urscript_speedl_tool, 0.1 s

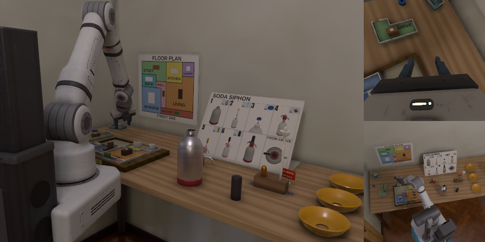R -290 328 1416, -17 79 58, 84 -19 50, 56. Base. Camera 422, 0 21 98, 100 -2 0

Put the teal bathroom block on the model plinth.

speedl(in_tool([0.162, 0.073, 0.157, -0.44, -0.04, 0.46]), a=5)
rq_move(125)
set_base([0.000, 0.000, 0.00])
